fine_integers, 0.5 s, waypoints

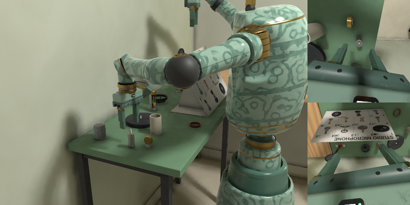R 334 -240 410, 0 0 -100, 0 100 0, 110. L 489 318 103, 1 0 -100, 40 92 1, 60. Base. Camera 124 1265 528, 26 -91 -33, -96 -26 -3
33418,-24013,40971,3,-31402,-8,11000,48943,31762,10265,6347,30722,92,6028,0,0,0

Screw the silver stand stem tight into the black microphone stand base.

33435,-24026,40961,5,-31407,-6,11000,48645,31860,3682,6316,30691,-68,6028,22,-17,-1
